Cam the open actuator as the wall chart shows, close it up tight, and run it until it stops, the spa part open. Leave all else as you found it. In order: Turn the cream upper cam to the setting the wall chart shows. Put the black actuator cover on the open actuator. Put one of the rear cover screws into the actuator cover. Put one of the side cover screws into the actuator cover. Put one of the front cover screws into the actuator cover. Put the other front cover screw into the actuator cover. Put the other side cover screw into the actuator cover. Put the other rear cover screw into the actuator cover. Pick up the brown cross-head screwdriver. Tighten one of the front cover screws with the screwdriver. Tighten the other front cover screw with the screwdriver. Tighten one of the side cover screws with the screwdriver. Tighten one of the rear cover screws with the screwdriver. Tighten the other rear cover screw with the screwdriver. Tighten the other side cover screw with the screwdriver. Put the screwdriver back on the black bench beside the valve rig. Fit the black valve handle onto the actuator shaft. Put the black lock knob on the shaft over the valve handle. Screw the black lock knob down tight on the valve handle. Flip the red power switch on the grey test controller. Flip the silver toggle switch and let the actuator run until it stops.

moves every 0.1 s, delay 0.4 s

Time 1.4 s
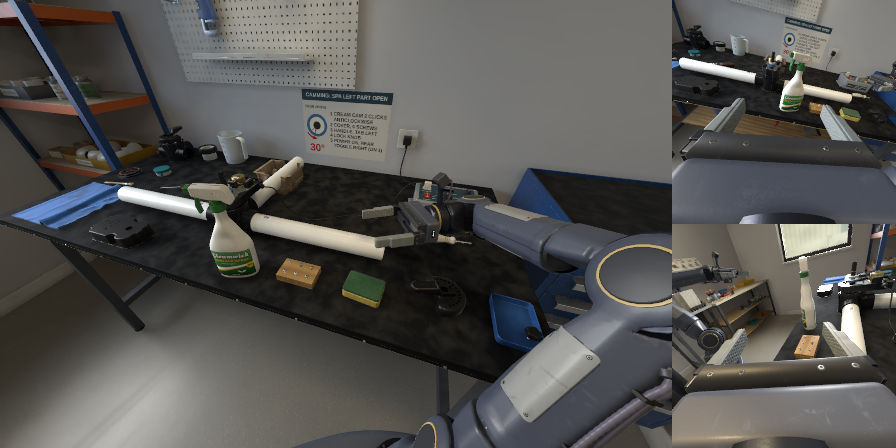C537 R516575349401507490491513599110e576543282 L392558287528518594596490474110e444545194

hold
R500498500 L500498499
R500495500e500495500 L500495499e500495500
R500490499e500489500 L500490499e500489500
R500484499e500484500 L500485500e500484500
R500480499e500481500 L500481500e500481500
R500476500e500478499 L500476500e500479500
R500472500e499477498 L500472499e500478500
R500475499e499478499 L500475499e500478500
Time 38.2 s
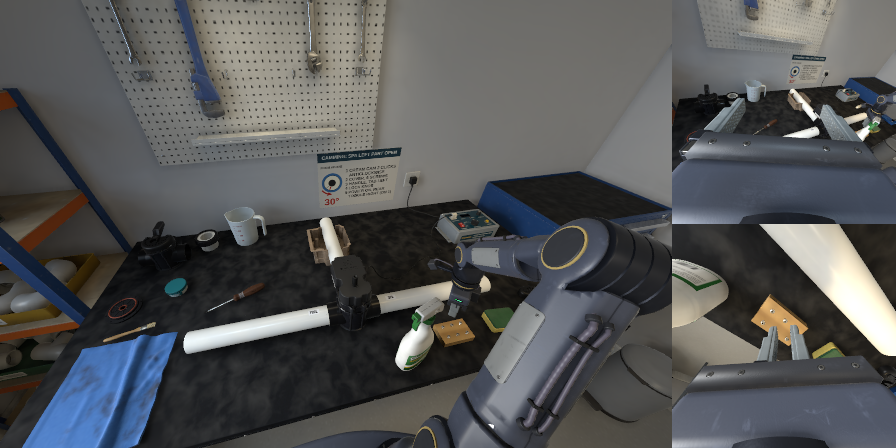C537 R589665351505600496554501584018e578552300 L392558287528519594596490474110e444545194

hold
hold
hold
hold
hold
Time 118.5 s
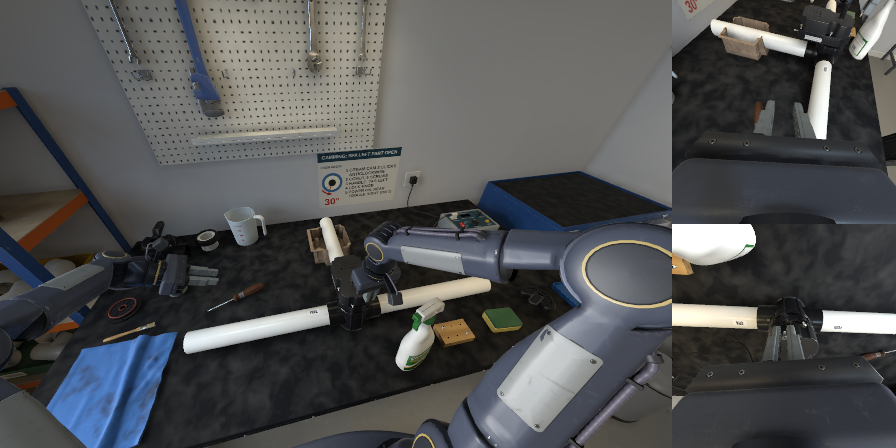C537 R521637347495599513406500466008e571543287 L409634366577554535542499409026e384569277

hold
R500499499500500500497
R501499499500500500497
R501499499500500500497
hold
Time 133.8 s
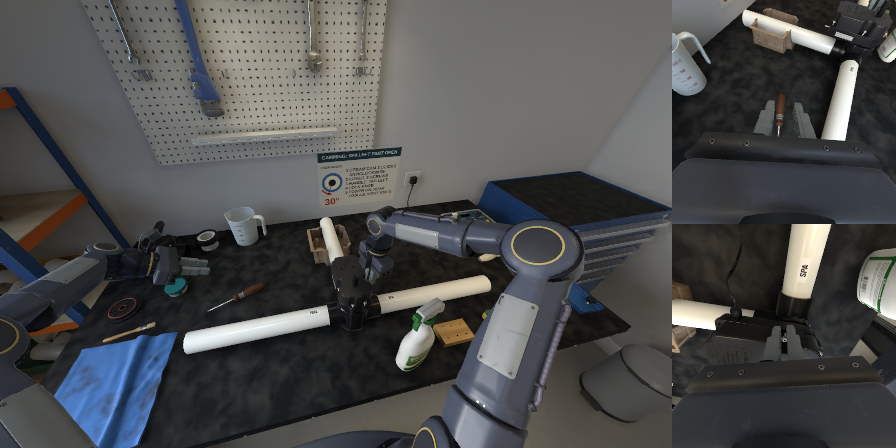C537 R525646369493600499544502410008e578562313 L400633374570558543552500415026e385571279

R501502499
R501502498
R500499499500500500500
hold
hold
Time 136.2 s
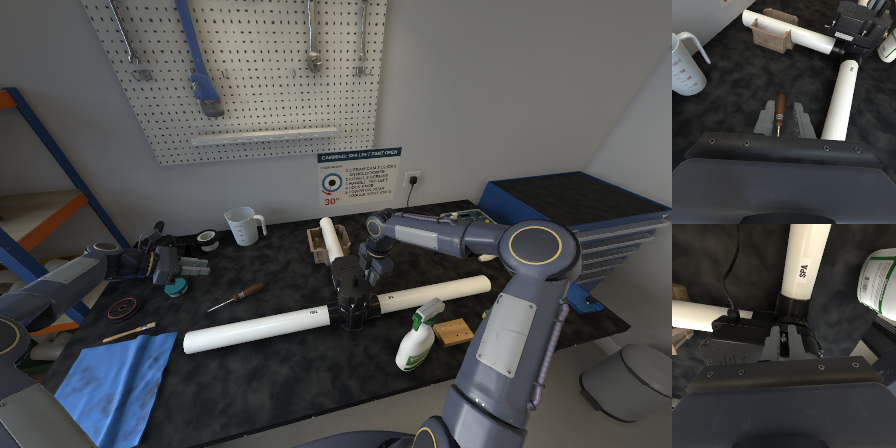C537 R525648369493600498544501410011e578563314 L400633374570557543552500415026e385572280

R537484501500511500500
R550500501499516500500
R559510501499519500500
R559511501500519500500
R558510501500519500500
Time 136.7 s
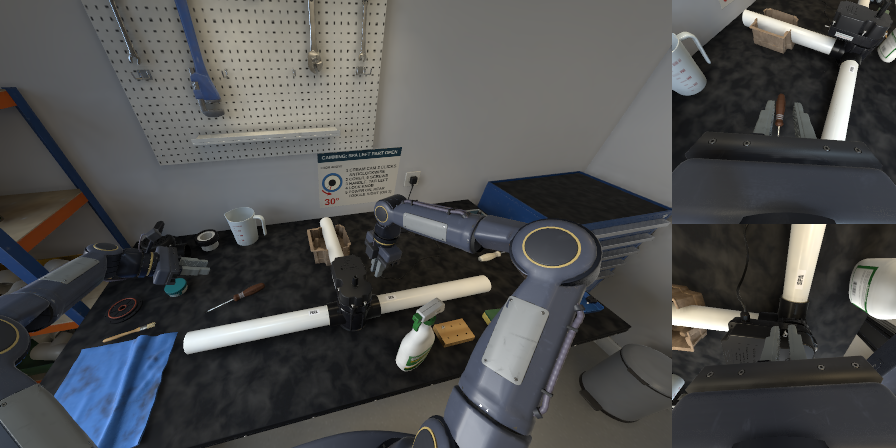C537 R533635371493600500539503408012e580558306 L400633374570557543552500415026e385571280

R557510499499519500500e515504490
R556514492499519499500e515504488
R550519483499517499500
R539523470500510499500
R529527460500504500500
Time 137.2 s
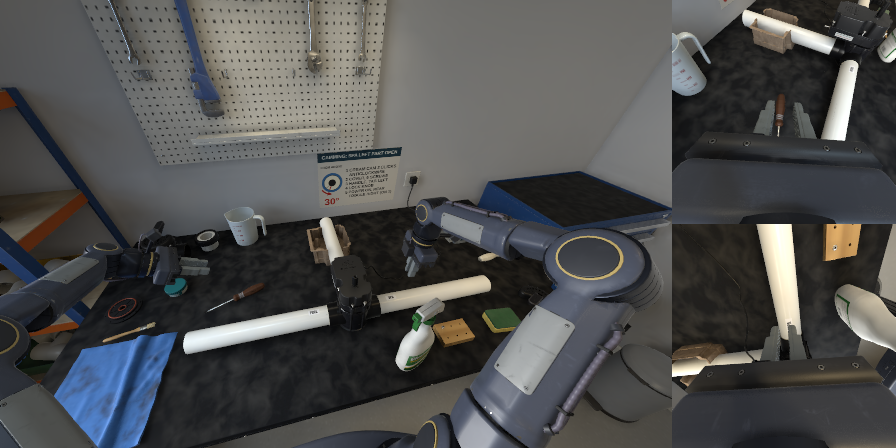C537 R559640371493600501510501400012e585557299 L400633374570557543552500415026e385572280

R518531455
R512535457
R506537470
R504539482
R501533493
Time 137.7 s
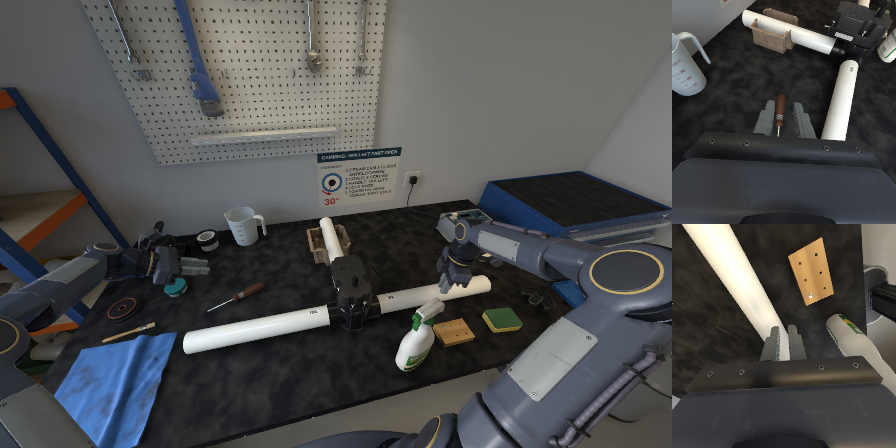C537 R584652358493600501486500401012e591555288 L400633374570558543552500415026e385571280

R500524498
R500512499
hold
hold
hold
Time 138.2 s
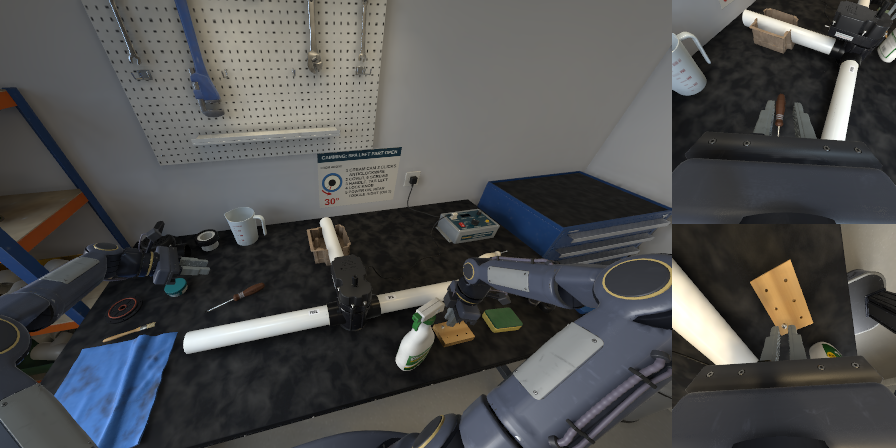C537 R586671347493600501486500401012e595559289 L400633374570558543552500415026e385572280

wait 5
R500502499500500500505
R499505499
R499508499
R500508499
R500507499
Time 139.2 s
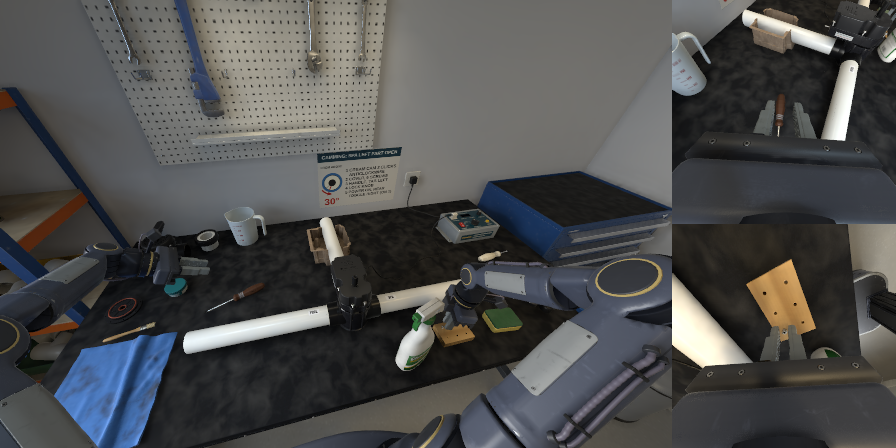C537 R586673347493600501486500401012e596560290 L400633374570558543552500415026e385572280

R500504499
R500502499
hold
hold
hold
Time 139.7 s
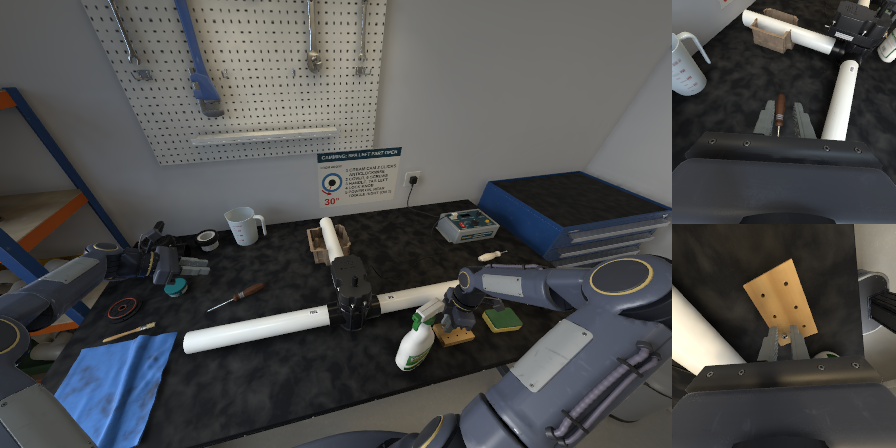C537 R586676347493600501486500401017e596562292 L400633374570558543552500415026e385572280

R500499499501500500492
hold
hold
R500499499500500500495
hold
hold
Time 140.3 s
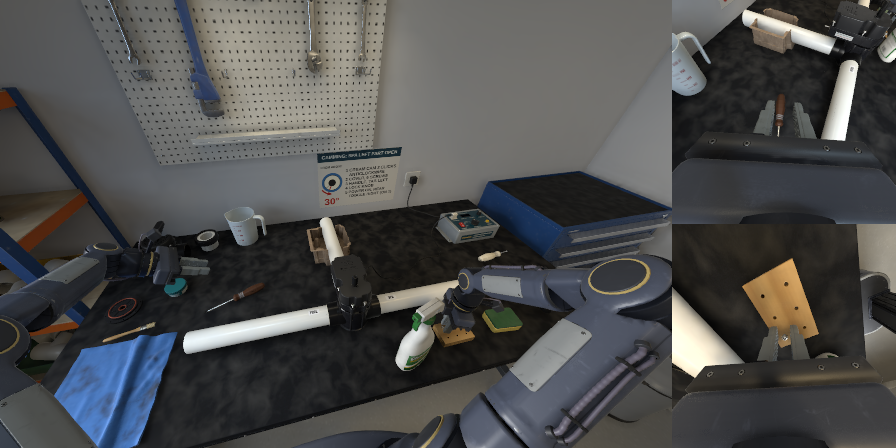C537 R586677347493600501486500401017e597562292 L400633374570558543552500415026e385572280

R500499500500500500497
R500500499500500500497
R500500499500500500497
R500500499500500500497
R500499499500500500497
R500492499500500500497
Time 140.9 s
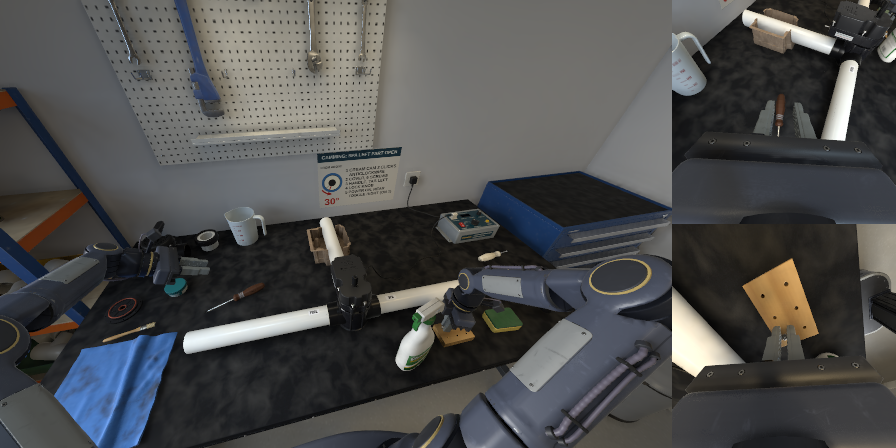C537 R586677347493600501486500401008e597562292 L400633374570558543552500415026e385572280

R500478499500500500497
R496463502500499500497
R489454506500496500497
R477454515500490501497e490488494
R466463522499482502500
R459473527499477503500
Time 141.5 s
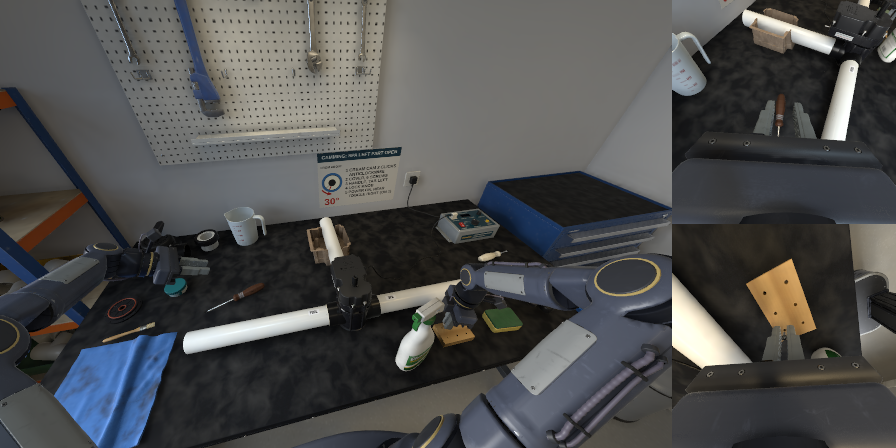C537 R586671347493600501486500401008e595560290 L400633374570558543552500415026e385572280

R456477530499476503500
R456478529499477502500
R455478529499478502500
R455478529499478502500
R456479530499477502500
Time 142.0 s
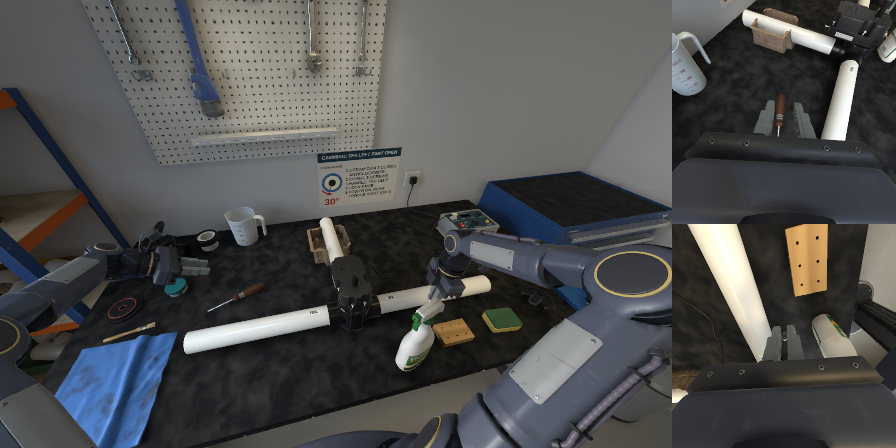C537 R570652358491600498514499401008e591555290 L400633374570558543553500415026e385572280

R457479530500477503500
R456479530500477503500
R456480530499478502500
R456481532499480502500
R459489532500486501500
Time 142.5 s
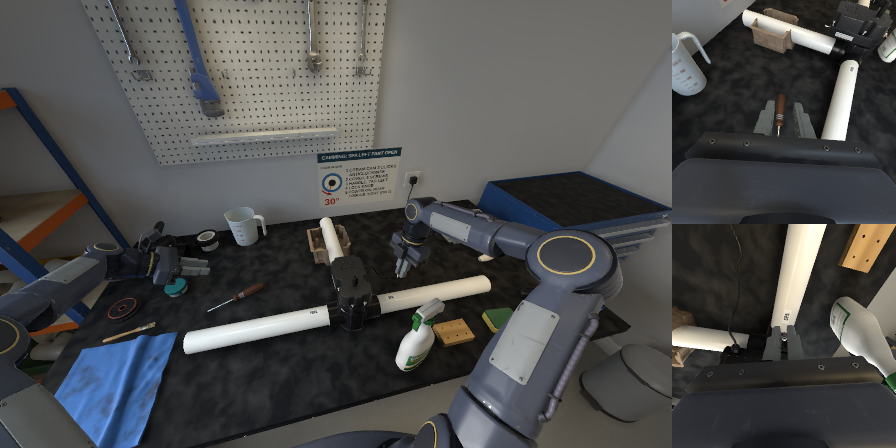C537 R545640376489599491556499417008e584565311 L400633374570558543553500415026e385571279

R463500531
R472511522
R485517507
R495517497
R500512495e506507502
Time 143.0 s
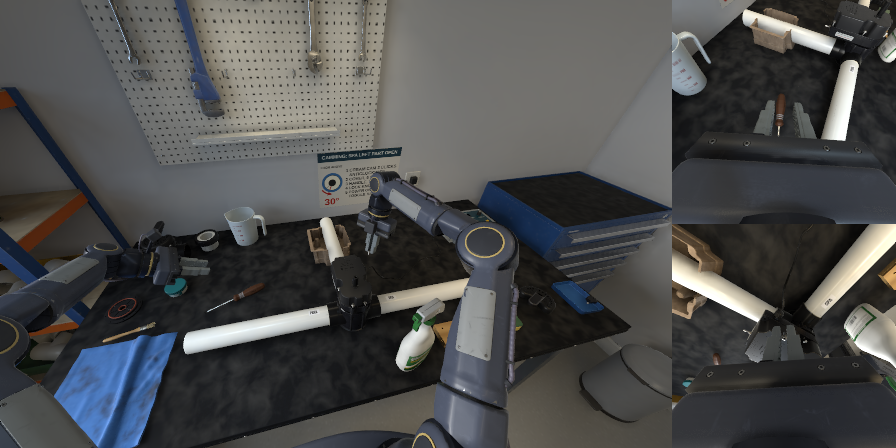C537 R525633391489598486578499437008e569574327 L400633374570558543553500415026e385571279

R500506497500500501500e504507502
hold
R500500499
hold
hold
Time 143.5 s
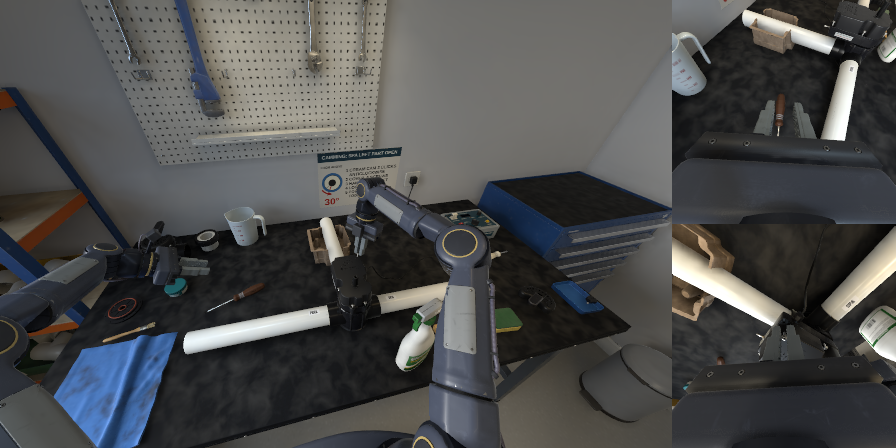C537 R519640394489599487578500437008e562580333 L400633374570557543552500415026e385571279

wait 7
R501500499501500499500
R501502499501500498500
R501503499502500497500
R501504499502499496500
R501504499502499496500
R501506499502500497500
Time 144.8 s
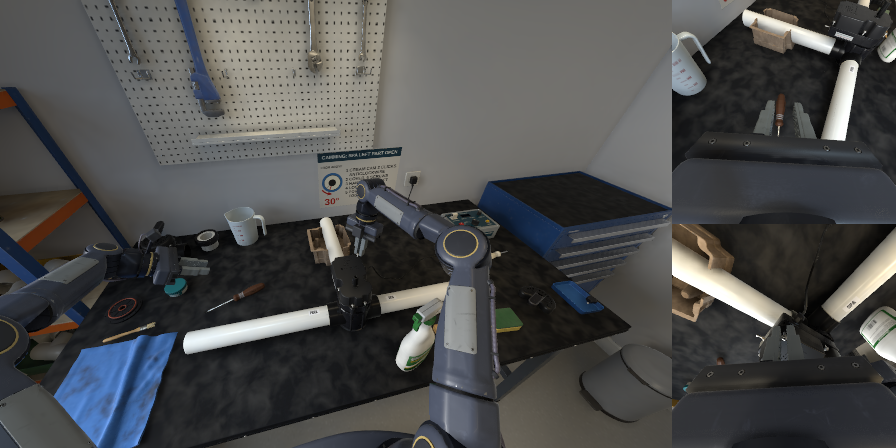C537 R519641394490599487578500437008e563580333 L400633374570558543552500415026e385571279

R500506499
R500505498
R500505498
R500505498
R501504499
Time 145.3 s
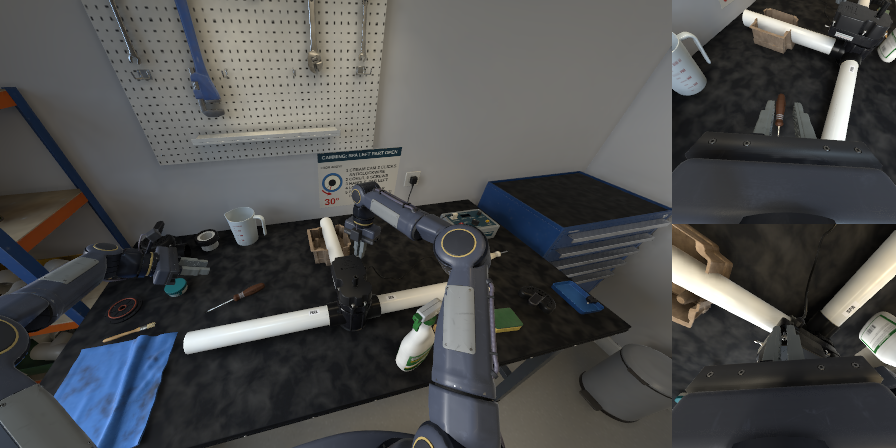C537 R519644394496599490578497437008e562580333 L400633374570557543552500415026e385571279

R501503499
R501503499
R500502499
R500502499
R500502499
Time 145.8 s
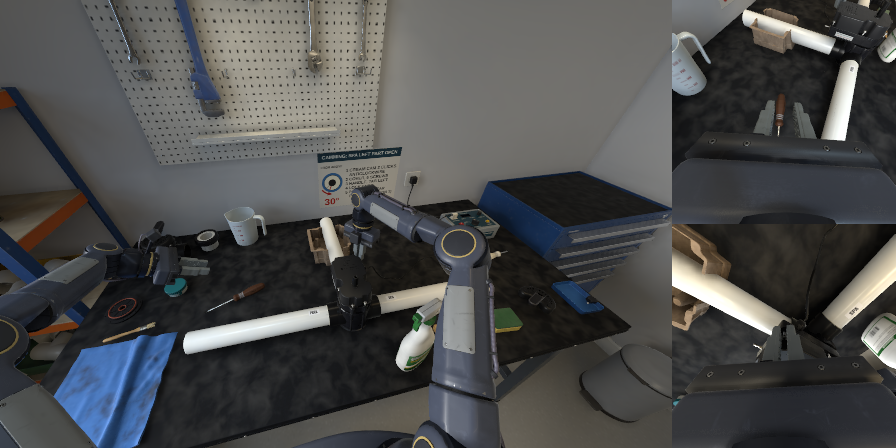C537 R519646394496599490578497437008e562580333 L400633374570557543552500415026e385571279

R501502499
R501502499
R501502499
R501499499
hold
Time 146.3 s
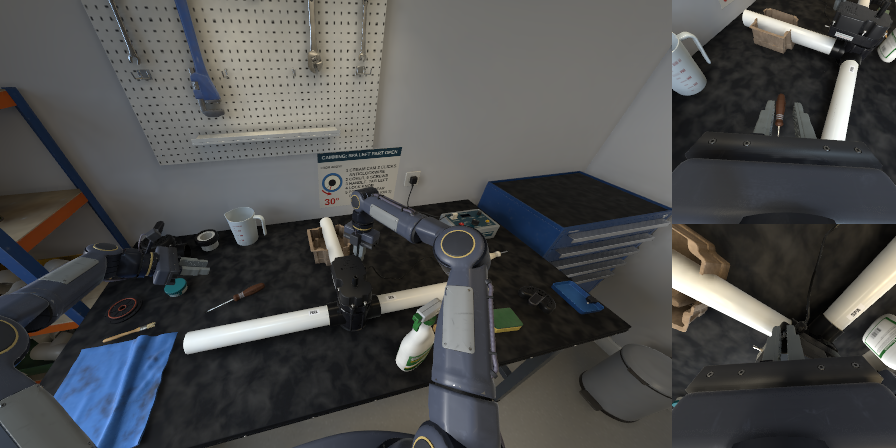C537 R519648394496599490578497437008e562581333 L400633374570557543552500415026e385571279

R501499499500500500497
R501499499500500500497
hold
hold
R501499499500500500510
R501499499500500500506
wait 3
R502500498500500499500
R501499498
hold
hold
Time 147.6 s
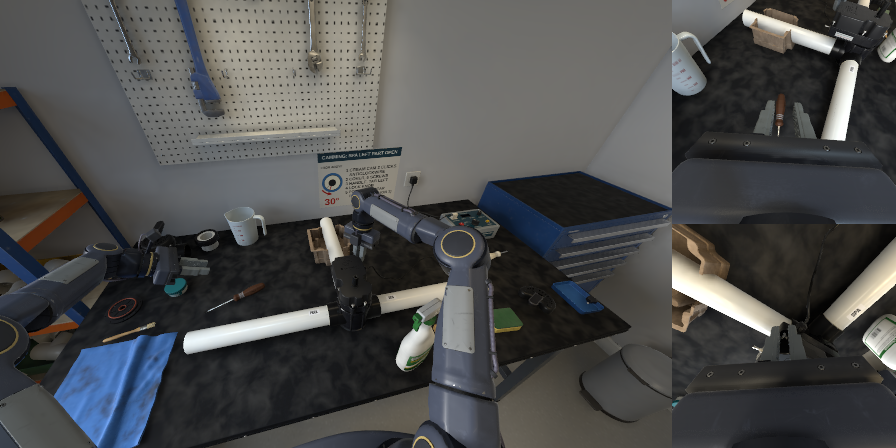C537 R519648394495599490578497437017e562581333 L400633374570557543552500415026e385571279

R500499499 L501501499500500500534
R501496501 L501503499
R503484503 L500505499
R505470504 L500507499
R505454502 L500507499
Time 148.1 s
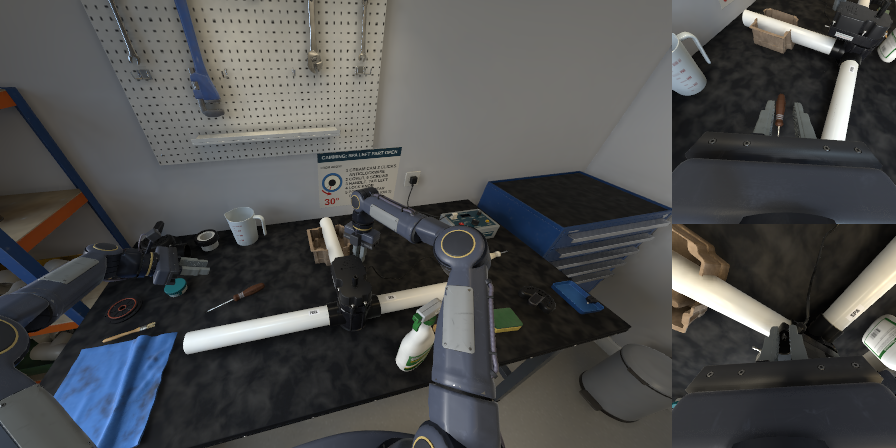C537 R519648394497599490578497437014e562581333 L400633374570558543552500415026e385571279

R502446498500501501500 L501507498
R500454492500510502500 L501507498
R499471488499520503500 L501507499
R499484487497528504500 L501507499
R498489488496532505500 L500507499
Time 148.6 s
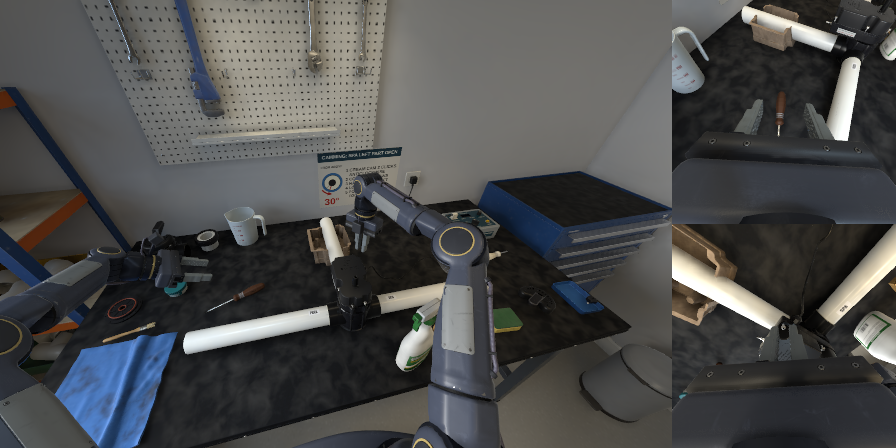C537 R520634396496599490578497437014e560578332 L400637374570557543552500415060e384573280

R498492487495532505500 L500508499
R498492486495533505500e515493490 L500508499
R498493486494532505500 L501507499
R497493485493532506500 L501506499
R497493485492531505500 L501506499
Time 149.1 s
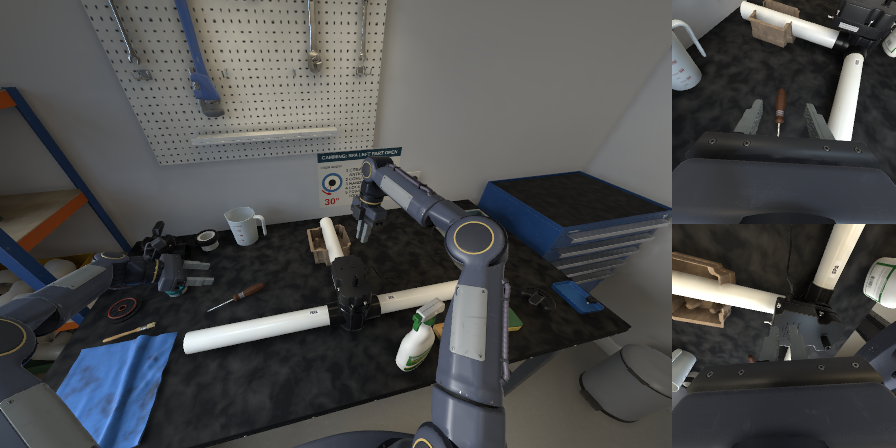C537 R519621391486599491545498411014e562570326 L400641374570557543552500415060e383574281

R498493484491531505500 L501507499
R497493484489531505500 L501508499
R498493484488531506500 L501508499
R498493485488530505500 L500507499
R498493485488530505500 L501506499
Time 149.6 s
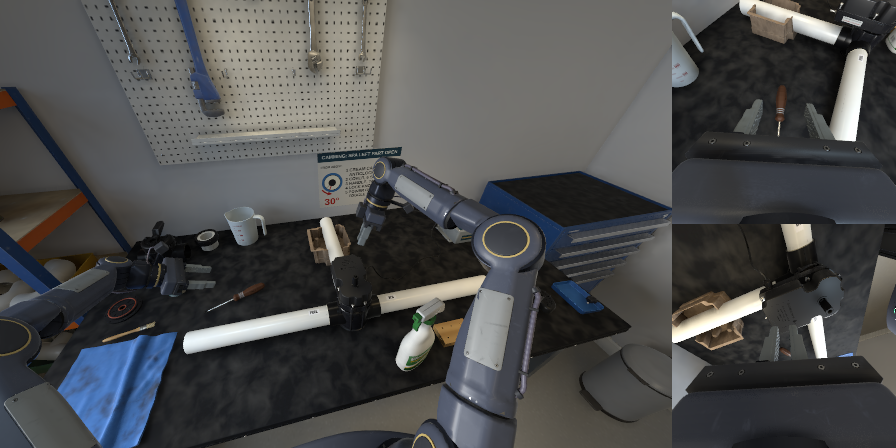C537 R517617383470595491484486402014e571563317 L400645374570557543552500415060e383577282

R497493484487529505500 L501506499
R498493484486529505500 L501507499
R497493485485528506500 L501507499
R497493485484528506500 L500507499
R498493484483528505500 L500506499
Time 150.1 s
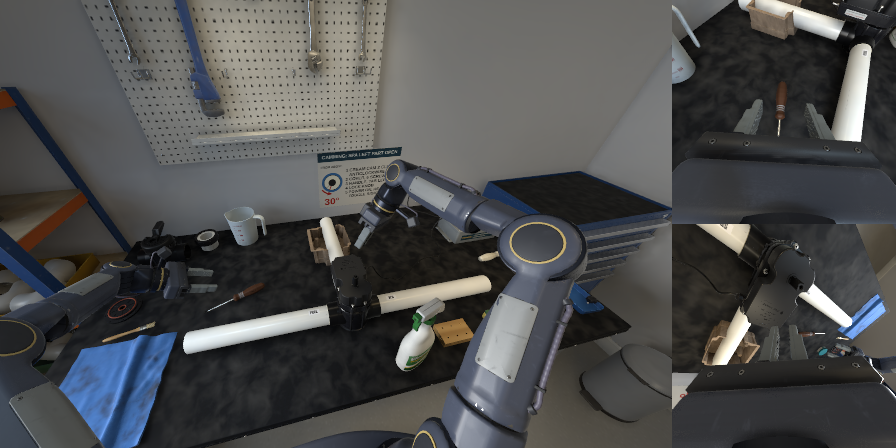C537 R516614375456589492438463431014e575556309 L400649374570558543552500415060e382579283

R498492484482527505500 L500505500
R498492484481526506500 L501504499
R498493484480526506500 L501505499
R498493485480525505500 L501505499
R498492485479525505500e503494486 L500505500
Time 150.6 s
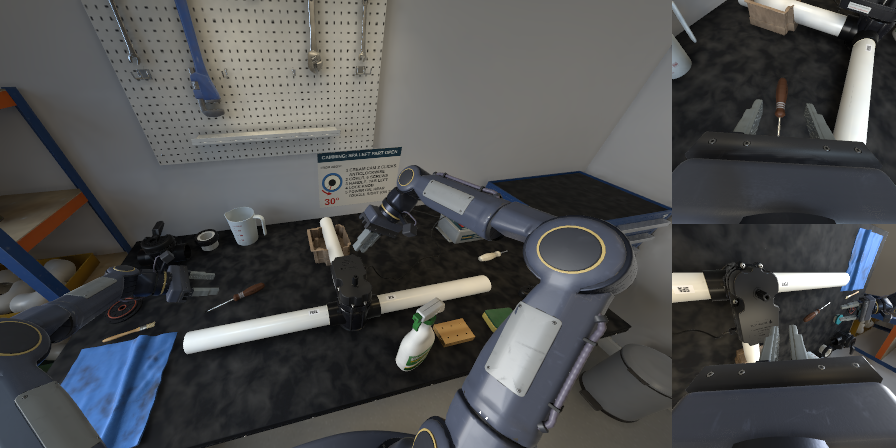C537 R514611368445583492420445477014e576552301 L400653374570557543552500415060e381581283

R498492485479524505500e503494487 L500504499
R498492484478524506500 L501504499
R497492484477523506500 L501504499
R497492484476523506500 L501505499
R498492485476522506500 L501505499
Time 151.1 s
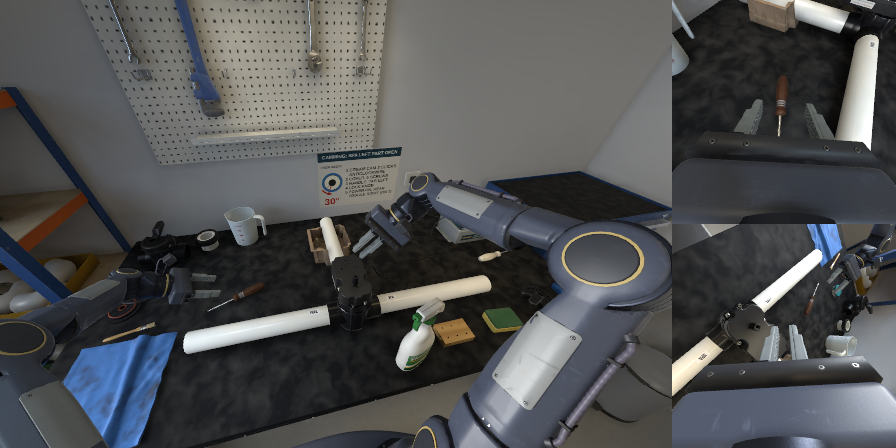C537 R513607361433574492429439535014e577548293 L400656374570557543552500415060e381583284

R498492484475521506500 L501504499
R498493484474520506500 L501504499
R498493485475518505500 L500504500
R499492485474518506500 L501505500
R499492484473518506500 L501505499
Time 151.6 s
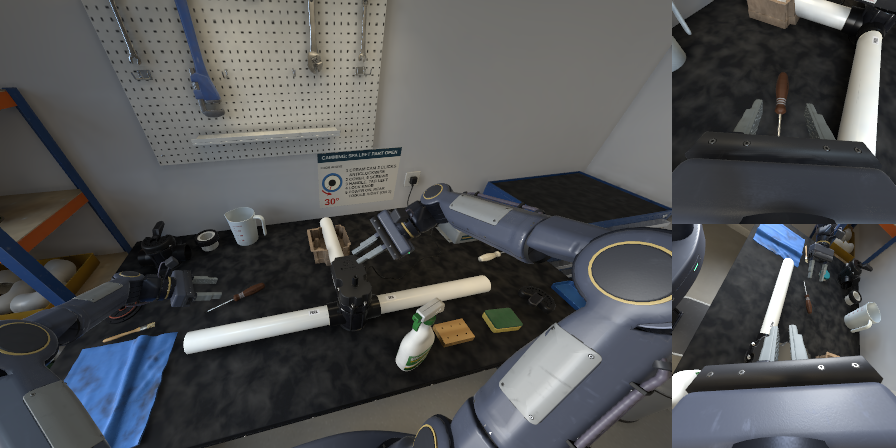C537 R511604353422563494460459582014e576544285 L401659374570557543552500415060e380584285

R498492484473517506500 L501504499
R498492484472516506500 L500504499
R498492484471515506500 L501505499
R499492485471514506500 L501505499
R499492485471514506500 L501504500
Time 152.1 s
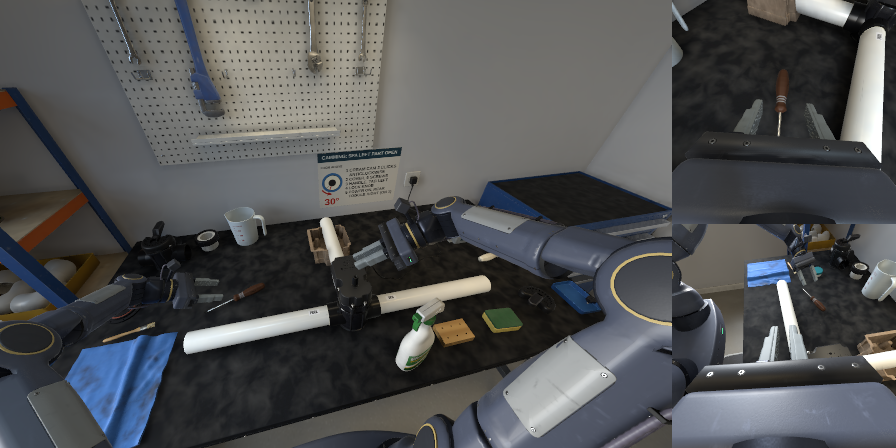C537 R510600345413550495497506600014e574541277 L401662374570557543552500415060e380586286

R498492485471513507500 L501504500
R498492484470512507500 L501504499
R499492485471510507500 L501504499
R499493487476508505500 L501503499
R500495491483506503500 L500502499
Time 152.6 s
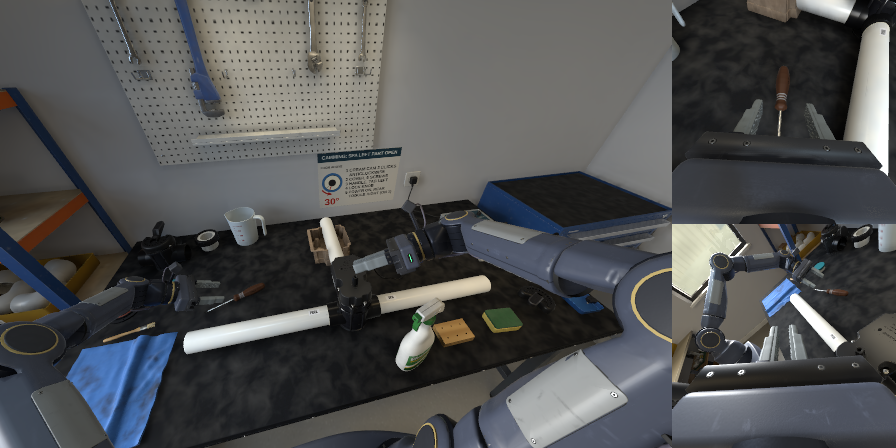C537 R508596338407538495517552584014e572539272 L401664374570557543552500415060e380588286

R500497495490503502500 L500501499
hold
hold
hold
hold
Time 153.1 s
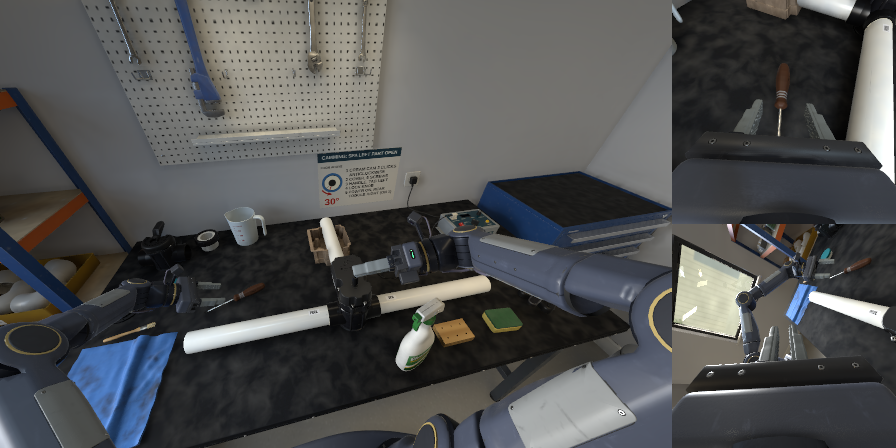C537 R508593332404526497521583551014e570537267 L401667374570557543552500415060e380589287

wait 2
L507507504
L514516510
L520523514501501500500
L520524513
L517521511
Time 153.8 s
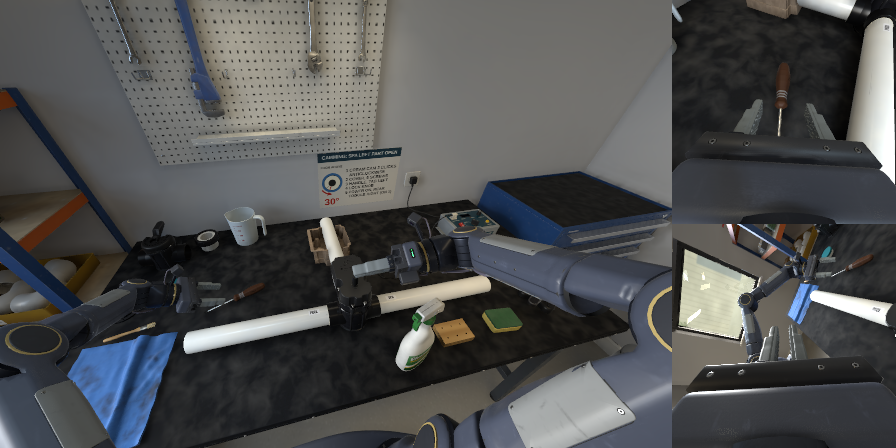C537 R507593333403526496521584551014e570538267 L402668375570558543552500415060e380590288

R501499498 L512514507
L508510504
L506507503500500500500
hold
hold
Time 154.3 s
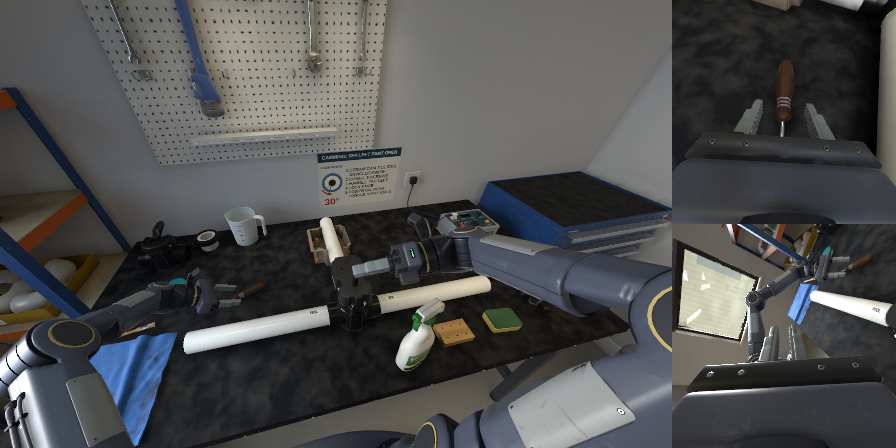C537 R508593332404526496521584551014e570538267 L410679381570557543552500414060e382599294

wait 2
L501499499
L501499499500500500460
L501499499500500500460
L500499499500500500460
hold
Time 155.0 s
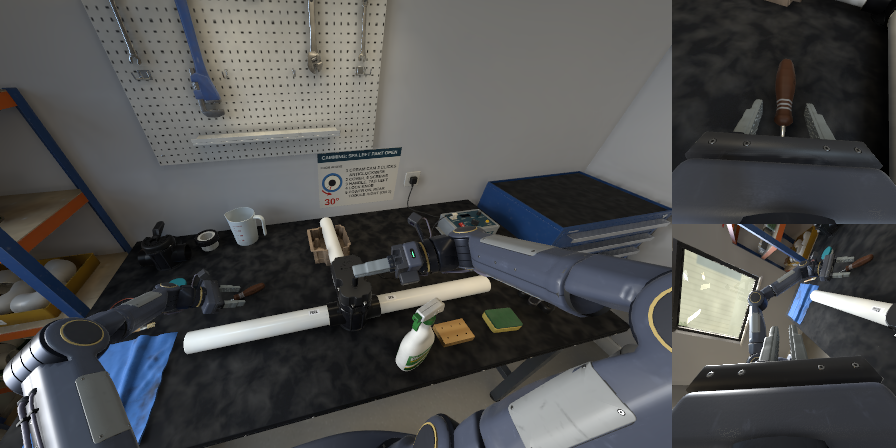C537 R508593332403526496521584551014e570537267 L412681382570557542552500414060e383600295

L500499499500500500460
L501499499500500500462
hold
hold
hold
hold
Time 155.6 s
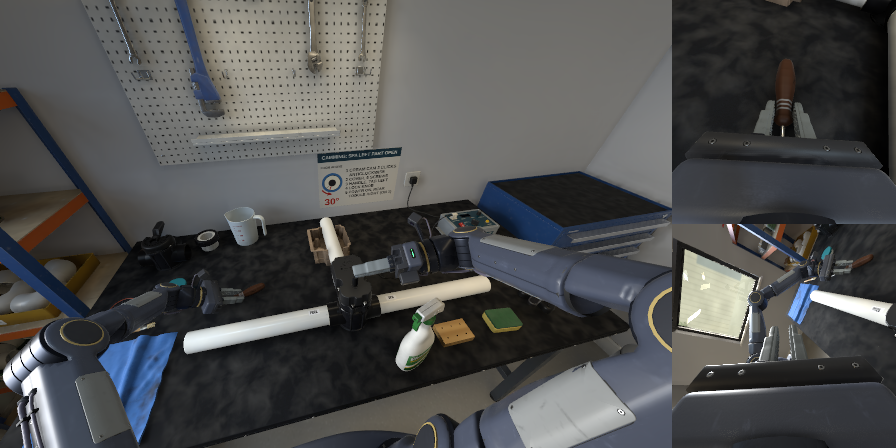C537 R508593332403526496521584551014e570538267 L412681382570557542552500414025e383600295

R500500499500500500540 L500484499
R500500499500500500540 L500467499
R501499498500500500540 L501450499
R501499498501500500540 L503442497
R501499499501500500535 L510438492501501500500
L519441485503502499500
L529447477507505499500
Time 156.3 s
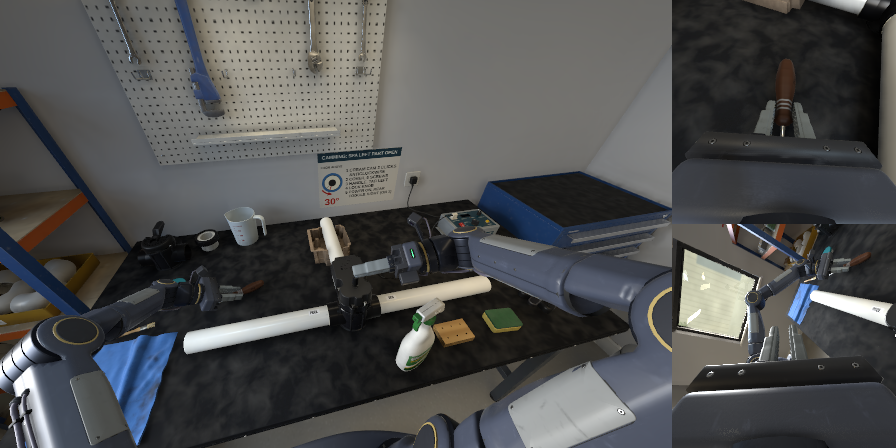C537 R507593332404526496521584551014e570538267 L412674382570557543552500414025e383595294

L535454472511508499500e499470469
L540462468512509498500
L541466466512509498500
L543466466511509499500
L544467466511509499500
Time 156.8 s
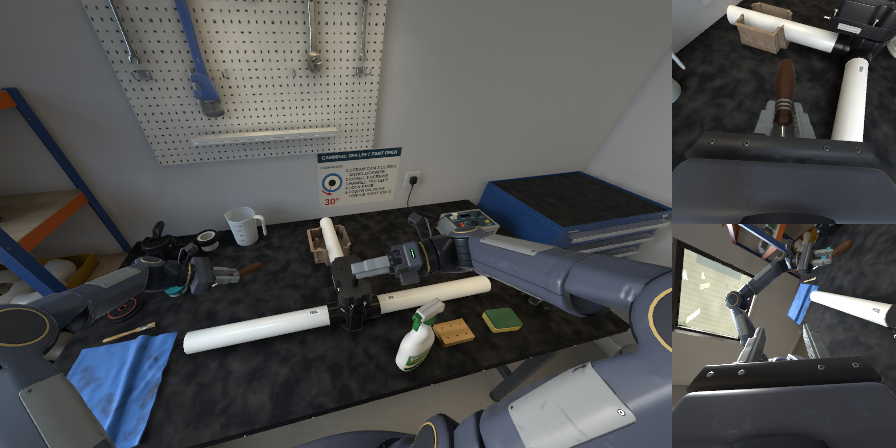C537 R508593332404526496521583551054e570538267 L419645376572555543549504413025e386573284

L544468465511509498500
L544467464511509498500
L543467465511509499500
L544467464511509499500
L544467464511509498500
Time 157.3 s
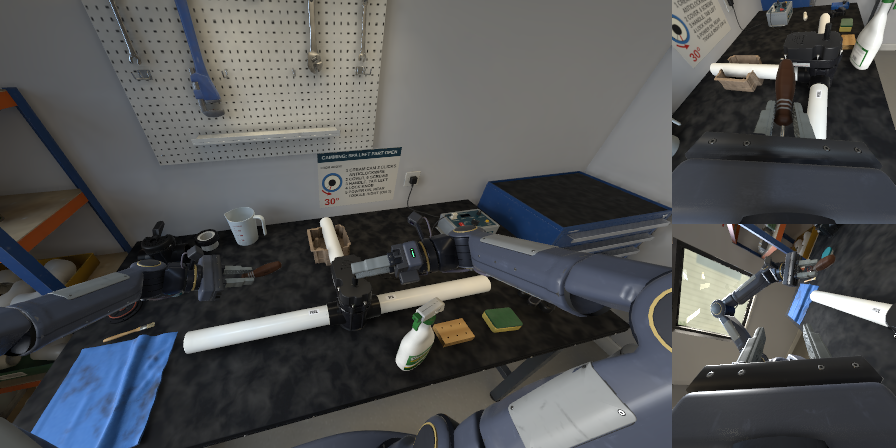C537 R507592332404526496521583551055e570537267 L441627359579545542535522409025e387560268

L543468465511508498500
L535474471509507499500
L525481479507505499500
L513489489504503499500
hold
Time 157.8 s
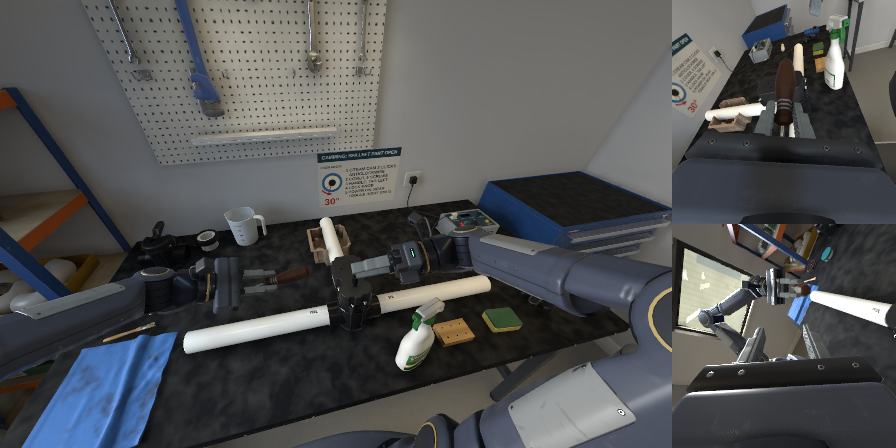C537 R507592333404526496521583551055e570538267 L463610341586535537522539411025e393550255

L500499499
hold
hold
hold
hold
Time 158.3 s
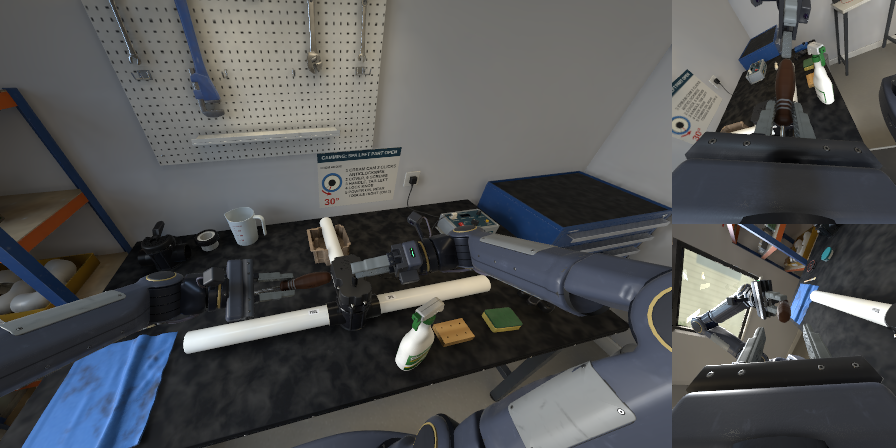C537 R507593333404526496521583551055e570538267 L474602332589530533516548414025e398545248

R487503498499500500500
R473507498
R463510497
R460510497
R460510497
R462510497
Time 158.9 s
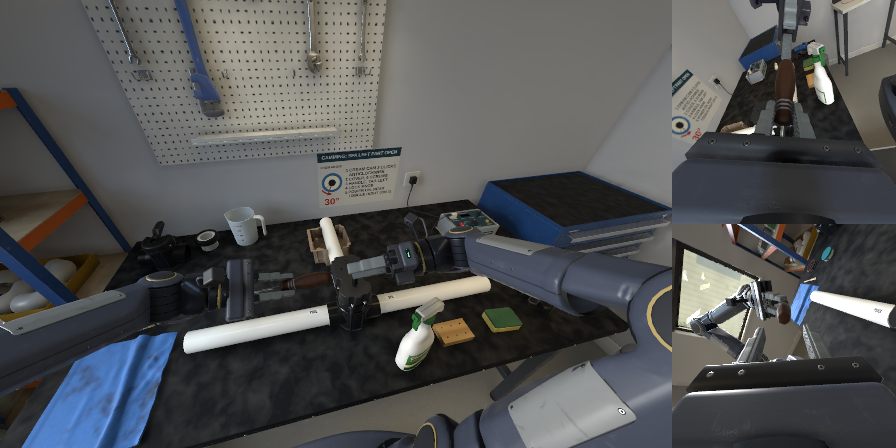C537 R504593333403526496521584550055e570538268 L474602332589530533516548414025e398545248

R467509497
R474506497
R482504498
R489503498e503503510
R495501498
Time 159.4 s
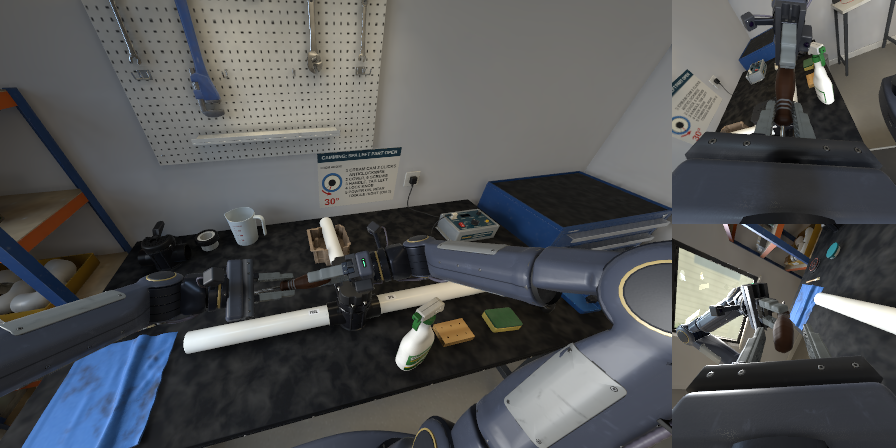C537 R482600332404526496520584550055e572540279 L474602332589530533516548414025e398545248

R499500499
hold
R500499499
hold
R499499499
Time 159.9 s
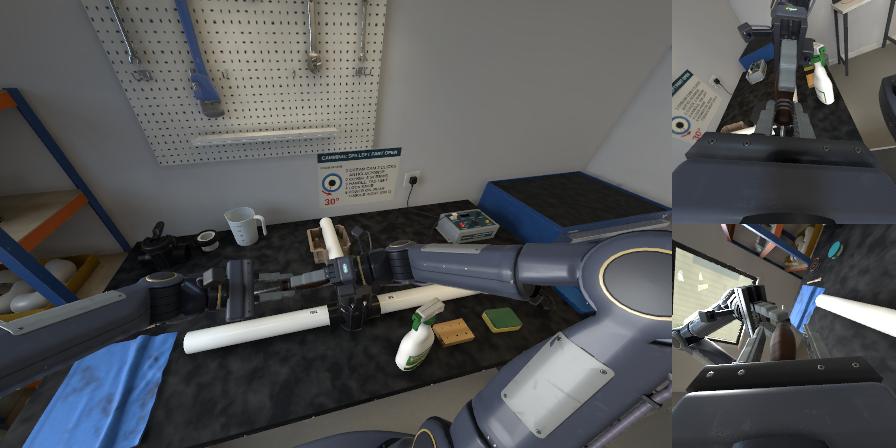C537 R477601332404526496521584550055e573542283 L474602332589530533516548414025e398546248

R498499499
R498500499
R497500499
R497500498501501501500
R497500498
R498500499
hold
R500499499 L500499499
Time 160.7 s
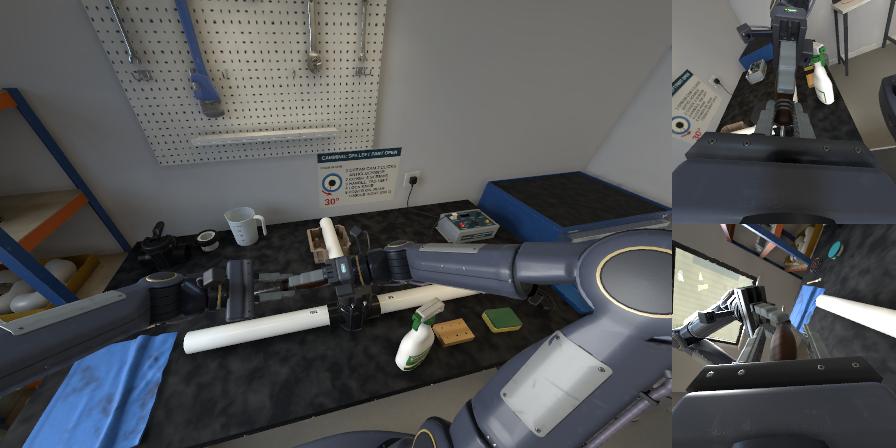C537 R475601332403526496521584550055e573542284 L474602332589530533516548414025e398546248

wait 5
R501500499500500500460
R501500499500500500460
R500499499500500500460
R500499499
hold
R501500499500500500460
R500499499500500500472
